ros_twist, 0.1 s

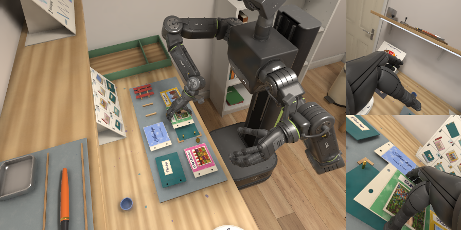R 440 26 49, 1 7 -100, 100 2 1, 81, tips 13 -20 98, 18 95 101, 3 94 103, -11 94 100, -24 87 86. L 397 456 410, 72 -56 -41, -64 -76 -8, 81, tips 13 10 103, 18 -89 104, 3 -90 105, -11 -90 102, -24 -88 86. Base. Camera 626 745 946, -13 -63 -76, -95 29 -7

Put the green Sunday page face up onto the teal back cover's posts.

right_twist: {linear: {x: -0.029, y: 0.075, z: -0.004}, angular: {x: -0.07, y: 0.01, z: -0.01}}
right_gripper: {position: 0.081}
right_thumb: {thumb_x: 0.000, thumb_y: 0.000, thumb_z: 0.000}
right_index: {index_x: 0.000, index_y: 0.000, index_z: 0.000}
right_middle: {middle_x: 0.000, middle_y: 0.000, middle_z: 0.000}
right_ring: {ring_x: 0.000, ring_y: 0.000, ring_z: 0.000}
right_little: {little_x: 0.000, little_y: 0.000, little_z: 0.000}
left_twist: {linear: {x: 0.000, y: 0.000, z: 0.000}, angular: {x: 0.00, y: 0.00, z: 0.00}}
left_gripper: {position: 0.081}
left_thumb: {thumb_x: 0.000, thumb_y: 0.000, thumb_z: 0.000}
left_index: {index_x: 0.000, index_y: 0.000, index_z: 0.000}
left_middle: {middle_x: 0.000, middle_y: 0.000, middle_z: 0.000}
left_ring: {ring_x: 0.000, ring_y: 0.000, ring_z: 0.000}
left_little: {little_x: 0.000, little_y: 0.000, little_z: 0.000}
cmd_vel: {linear: {x: 0.000, y: 0.000}, angular: {z: 0.00}}
